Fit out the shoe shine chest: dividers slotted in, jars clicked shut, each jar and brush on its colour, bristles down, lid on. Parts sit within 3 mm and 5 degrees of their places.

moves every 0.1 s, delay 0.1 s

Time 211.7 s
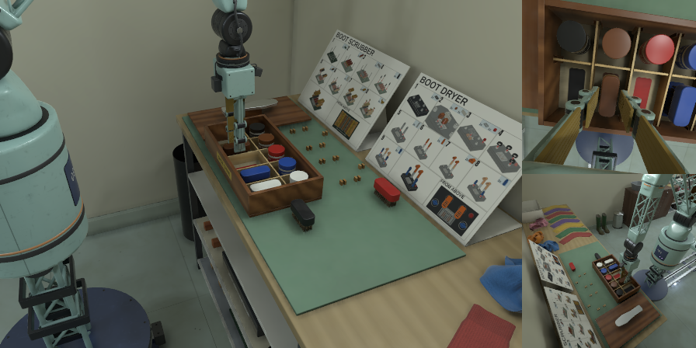C535 R483663533501600500539500408042e463461523

R512474494500493500500
R525476488500487500500
R535483483499483501500
R540491480499482500500
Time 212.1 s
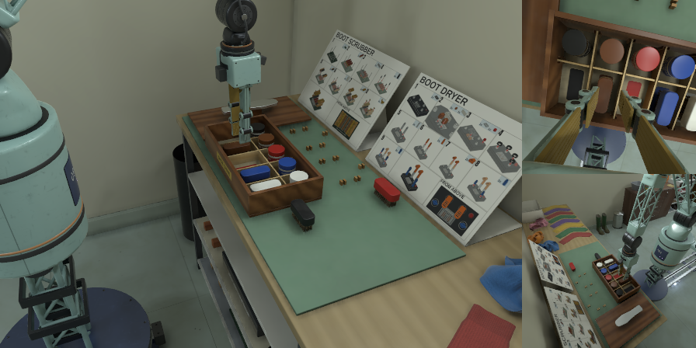C535 R491652530501600501551500414042e461454514

R543498479499482500500
R543500479500482500500
R544500479500482499500
R544501479499482498500
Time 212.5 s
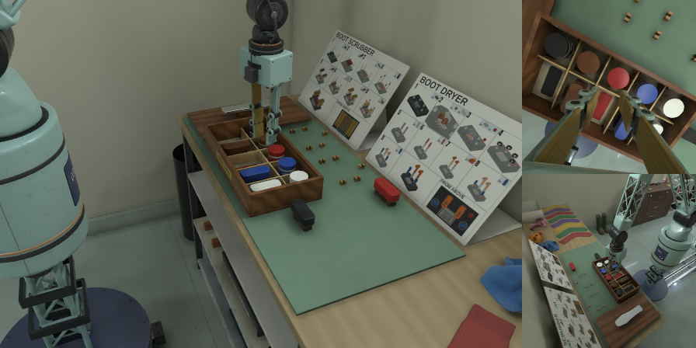C535 R509651521499600501573502431042e468458504

R543501479499482498500
R543501479499482498500
R544500478499482498500
R544500479499482498500
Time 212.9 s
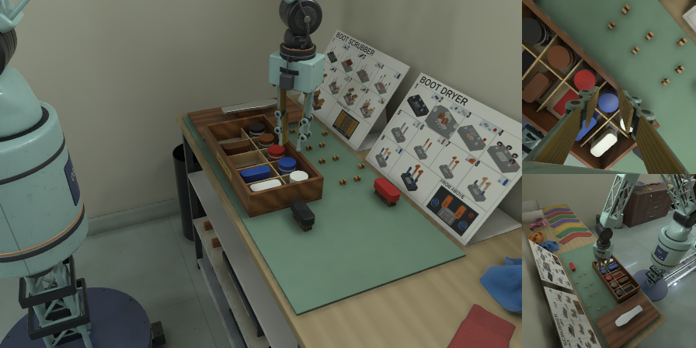C535 R528651512499600501589501454042e476463496

R543501480499482498500
R543501479499483498500
R543501479500483498500
R543500479500482498500
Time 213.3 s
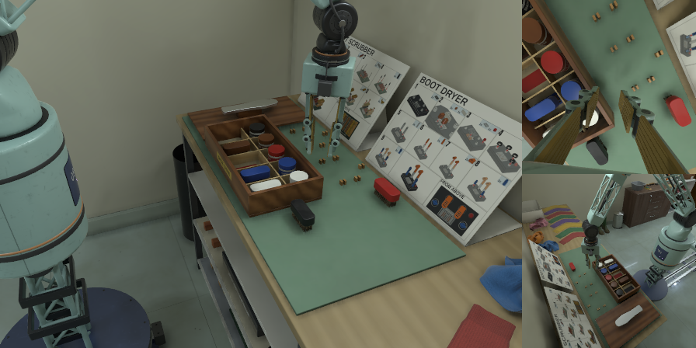C535 R548651503499600500598501480042e483470489

R543500480499482498500
R544501480499482498500
R543502479500482498500
R543502479500482498500
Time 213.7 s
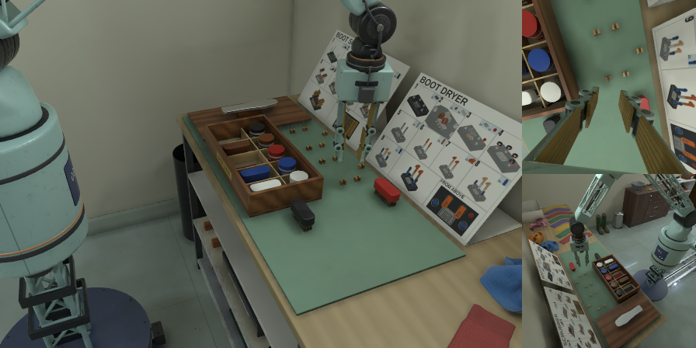C535 R567651494498600500600502508042e491479483

R542504480499483498500
R539508482499484498500
R528512487500487498500
R516513493500492497500
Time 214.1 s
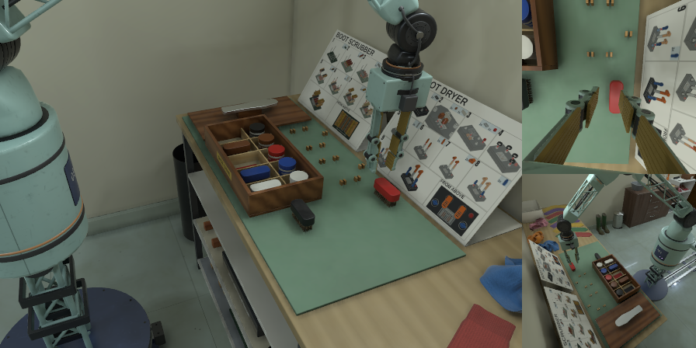C535 R584653485498600500594502533042e498491478

R506508498499496497500
R501503500
hold
hold
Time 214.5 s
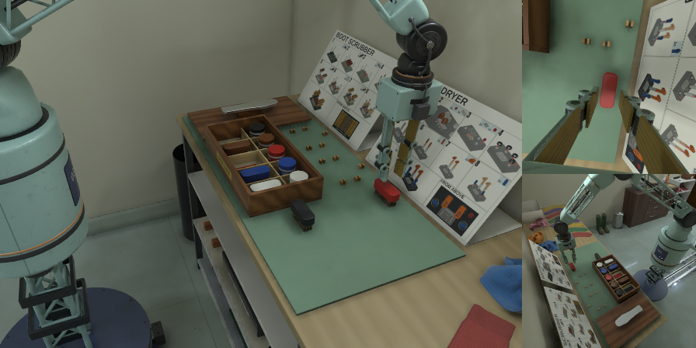C535 R587656484500600500592500539042e499492478

R499510501500500500512
R499520501
R500525501
R500521501
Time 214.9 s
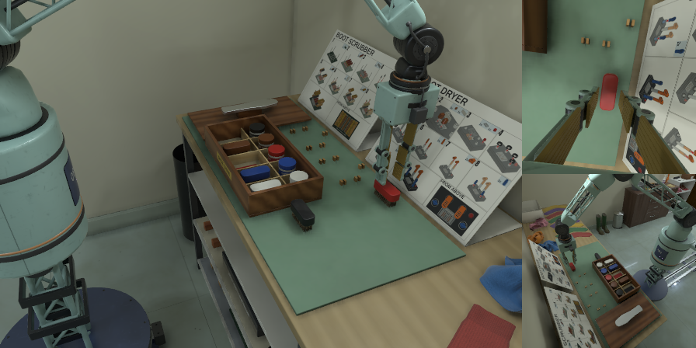C535 R586661484499600500592501538046e501497478

R500512500
hold
R499500500
hold
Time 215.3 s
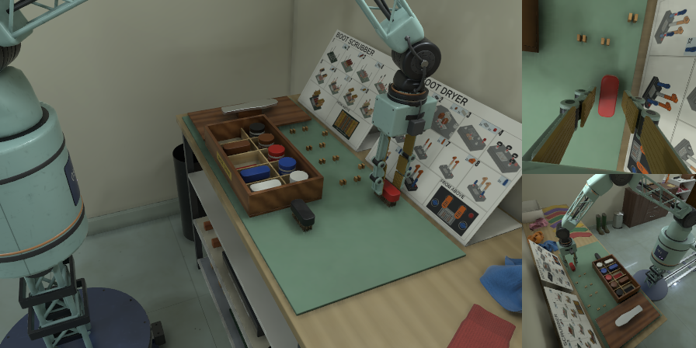C535 R586666484500600500592500538054e502499478

hold
hold
R501500500500500499460
R501500500500500500460
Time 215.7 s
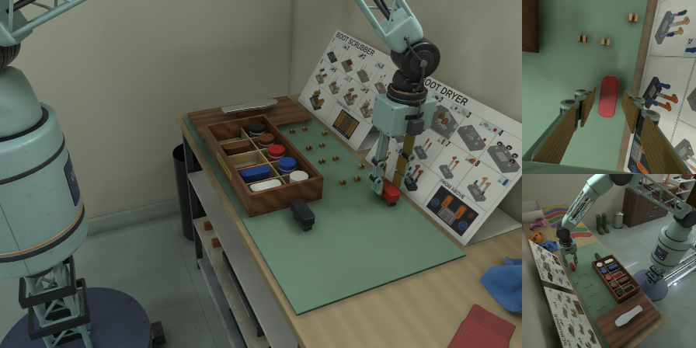C535 R586666485500600500592500538052e502499478

R500499500500500500460
R500500500500500500460
hold
hold
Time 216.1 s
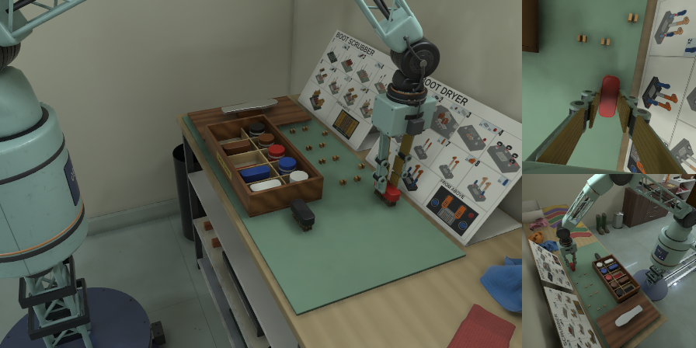C535 R586666485500600500592500538033e502499478

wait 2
R500491500500501500500
R498481501500503500500
R490471503500509500500
R482469506500515500500
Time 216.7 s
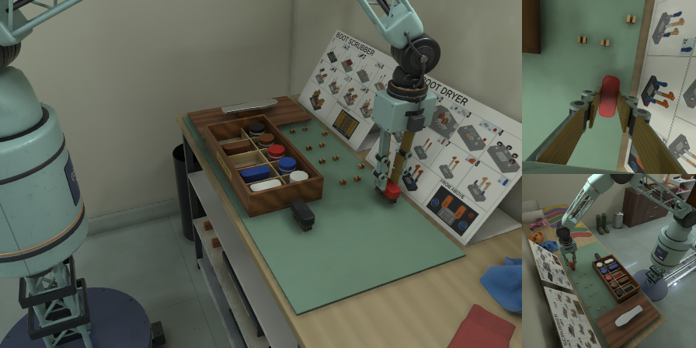C535 R585660485501600500594500535033e499492479

R473473509500517501500
R466478511500517502500
R462484513500518502500
R461487513500518502500
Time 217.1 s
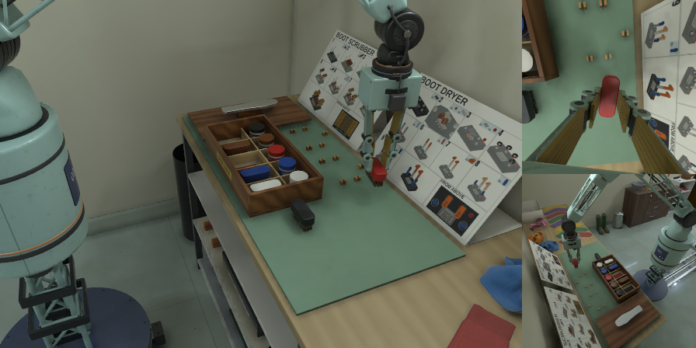C535 R573649489502600500600498509033e489477481

R461491513501517502500
R460493513501517503500
R459495514500518503500
R460496514500518502500
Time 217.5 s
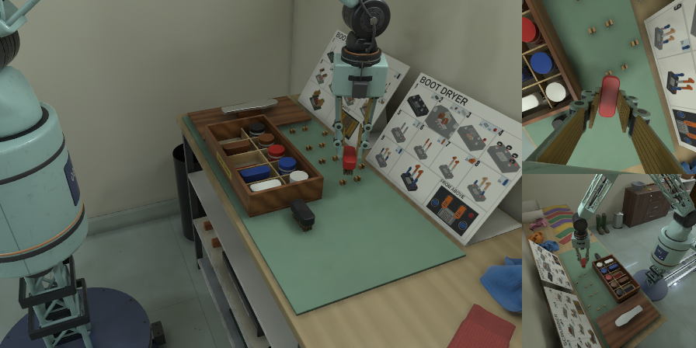C535 R556645495502600500598498482033e481467485

R460497513500517502500
R459497513501517502500
R460498514501518502500
R459498513500518502500
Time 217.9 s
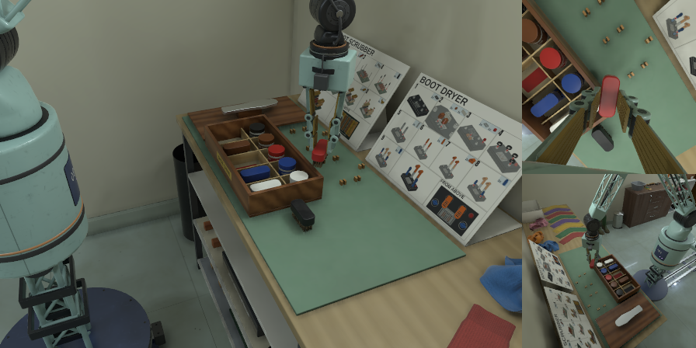C535 R538644500502600500590498456033e473459490

R460499514500517502500
R460500514500517502500
R460500514501517502500
R459500513501517502500
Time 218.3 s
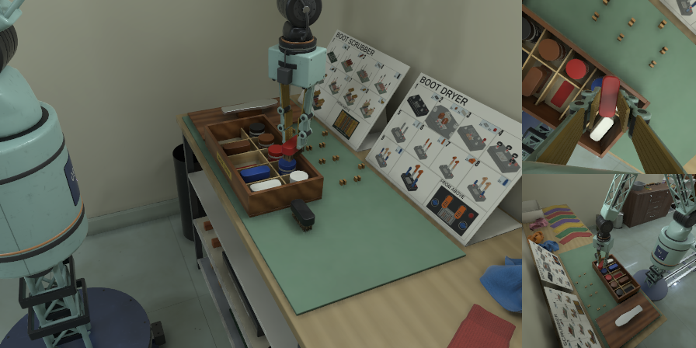C535 R520644506502600500575498434033e466453495

R459500513501517502500
R460500513500518502500
R461500513500517502500
R463501512500516502500
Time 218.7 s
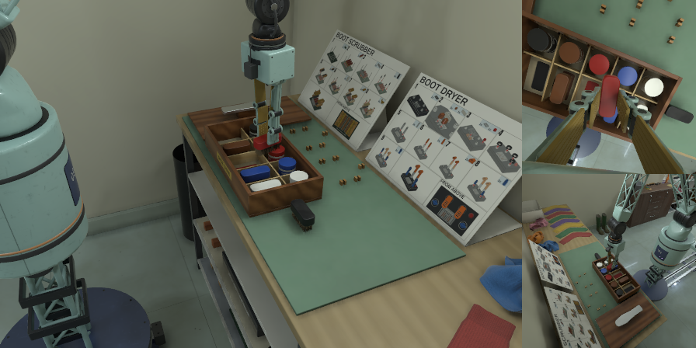C535 R502644512501600500554499416033e459449500

R471500509501512502500
R481500506501508502500
R491500503501504502500
hold
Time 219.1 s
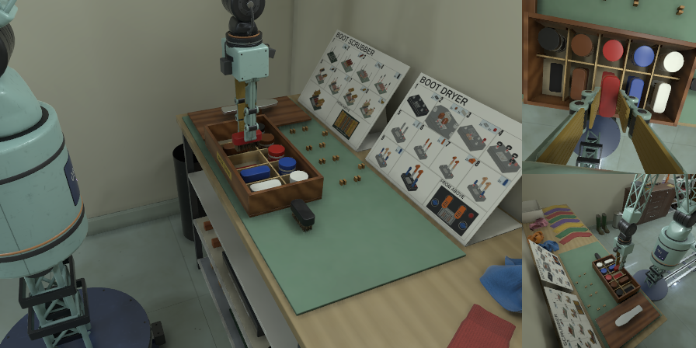C535 R491644516501600500539500408033e456447503

hold
hold
R500509500
R500518500
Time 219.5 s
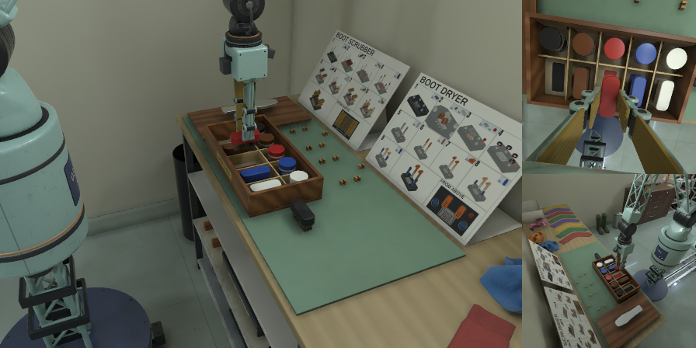C535 R491644516500600501539501408033e458448503

R500530501
R500535501499501500500
R500532500
R500522500500500499500
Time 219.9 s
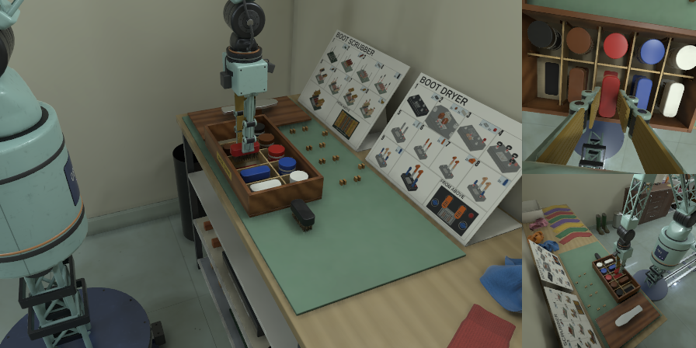C535 R491658516499600500539500408033e468459508

R500513500
R500509500
hold
hold
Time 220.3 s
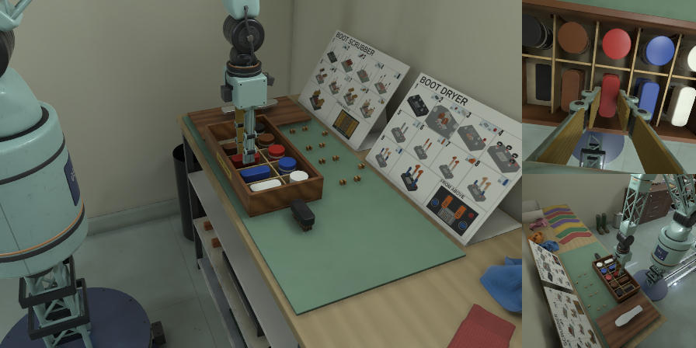C535 R491663516500600500539500408033e471462509

hold
R500501500
hold
hold
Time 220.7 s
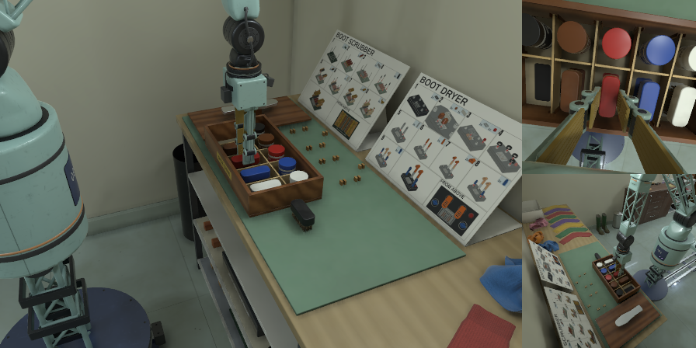C535 R491663516500600500539500408033e471462509

R500500500500500500510
R500500500500500500509
hold
hold
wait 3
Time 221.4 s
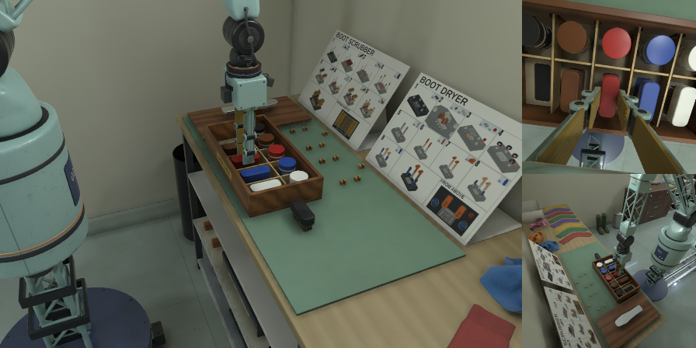C535 R491663516500600500539500408038e471462509

hold
hold
hold
R500489500
R500479499500499500500
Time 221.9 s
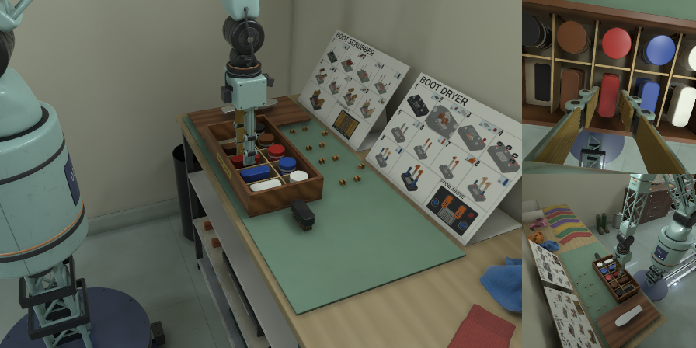C535 R491662516500600500539500408042e470461508

R503476494500493500500
R508480488500487500500
R512486482500483501500
R515490478500482501500
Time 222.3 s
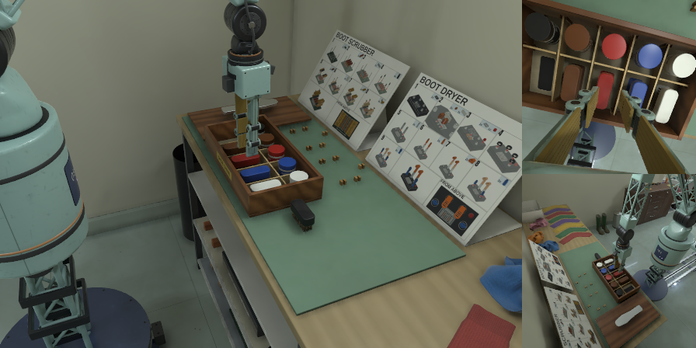C535 R494652511500600500554500416042e465454502

R516496476500482500500
R515497476500482500500
R515498476499482500500
R517500476499482499500
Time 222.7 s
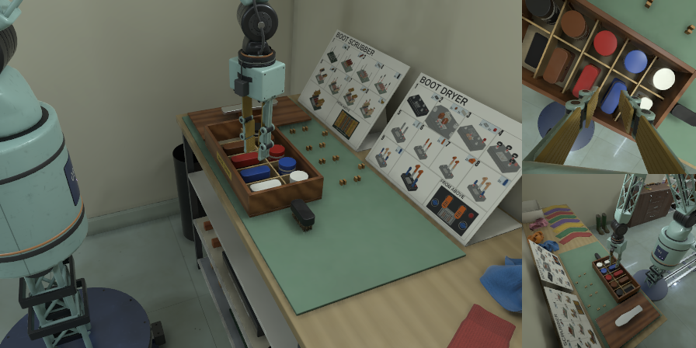C535 R501651501499600501575501434042e467454492

R516500476499482499500
R516500476499482499500
R516500476499482499500
R515500475499482500500
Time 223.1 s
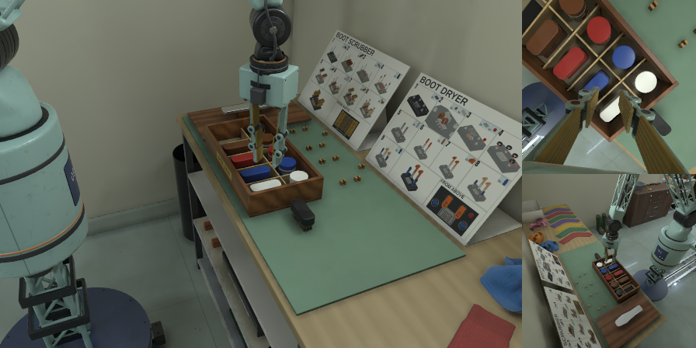C535 R508651490500600501590501457042e470455484

R515500476499482500500
R516500476499482499500
R516500476499482499500
R516500476499483499500
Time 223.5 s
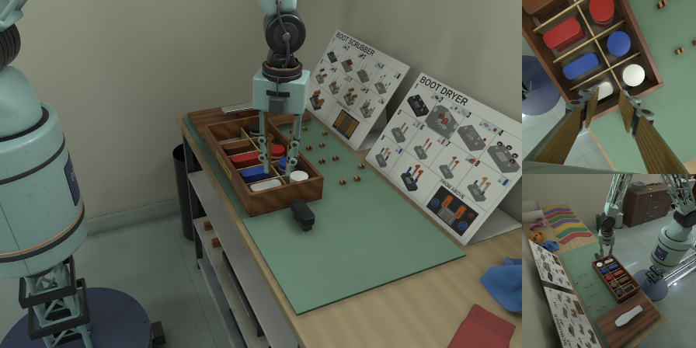C535 R515651480499600501599501484042e472456476

R516500476499482499500
R516500476499482499500
R515502476500482499500
R516503476500483499500
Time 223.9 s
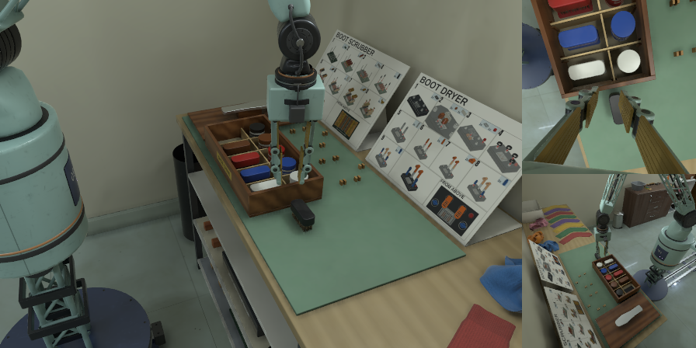C535 R522651469500600501599500512042e475458468

R515506476499483499500
R514508480499483499500
R509510486499487499500
R504509493499492499500
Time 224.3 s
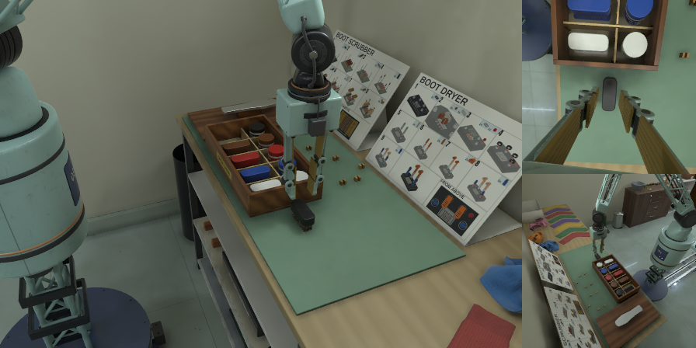C535 R528655460499600501593500536042e478463462

R501505498499496499500
hold
hold
hold
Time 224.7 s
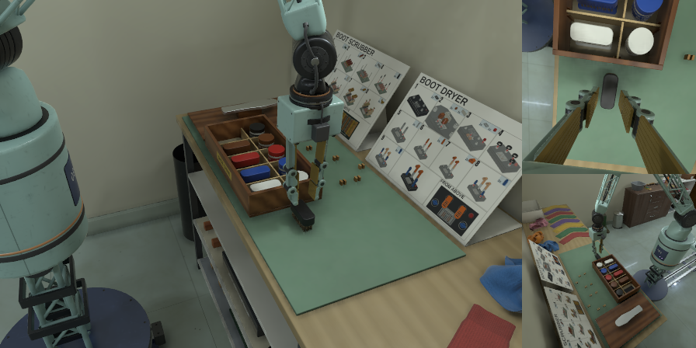C535 R528656460500600500592500539042e479464462

R501510500500500500512
R501520500
R501525500
R499521500
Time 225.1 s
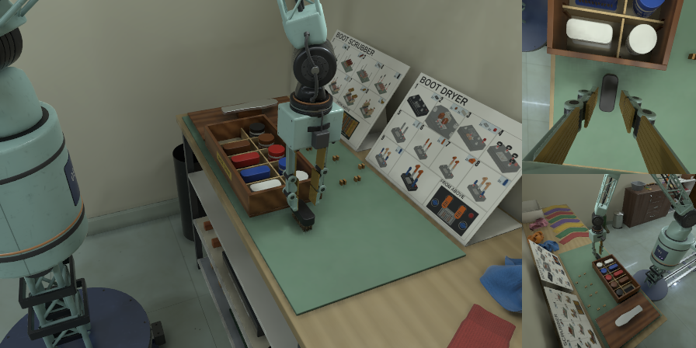C535 R528663460500600500592500539054e484469462

R499512500
R500504500
hold
hold
